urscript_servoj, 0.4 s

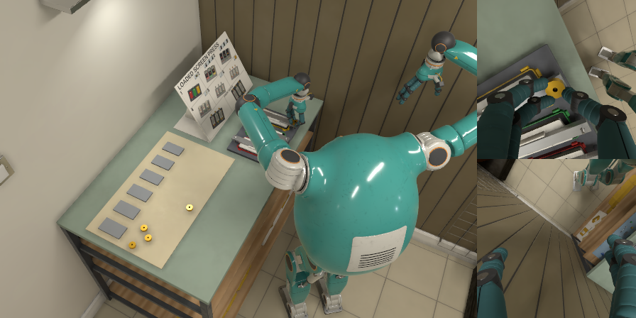R joints -20 109 65 122 -55 106 137, 267 -349 1153, 0 0 -100, 0 100 0, 126, tips 0 -75 146, 12 74 147, -12 74 147. L joints 92 30 -80 78 -94 80 -96, 502 19 858, 0 1 -100, -96 -29 -1, 12, tips 0 15 144, 12 -18 147, -12 -9 145. Torso joints 471. Base. Camera -711 571 2262, 60 -15 -79, -23 -97 0
servoj([-0.3453, 1.9104, 1.1411, 2.1251, -0.9639, 1.8500, 2.3939]) # right
rq_move(0) # right
set_thumb([0.000, -0.075, 0.146]) # right
set_index([0.012, 0.074, 0.147]) # right
set_middle([-0.012, 0.074, 0.147]) # right
servoj([1.5972, 0.5236, -1.4000, 1.3572, -1.6432, 1.4032, -1.6800]) # left
rq_move(231) # left
set_thumb([0.000, 0.015, 0.144]) # left
set_index([0.012, -0.018, 0.147]) # left
set_middle([-0.012, -0.009, 0.145]) # left
set_torso([0.471])
set_base([0.000, 0.000, 0.0000])

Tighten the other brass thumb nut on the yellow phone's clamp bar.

servoj([-0.3460, 1.9089, 1.1403, 2.1234, -0.9654, 1.8505, 2.3910]) # right
servoj([1.6005, 0.5199, -1.4035, 1.3554, -1.6423, 1.3930, -1.8987]) # left
rq_move(255) # left
set_thumb([0.000, -0.006, 0.134]) # left
set_index([0.012, 0.006, 0.137]) # left
set_middle([-0.012, -0.002, 0.142]) # left
set_base([0.000, 0.000, -0.0001])
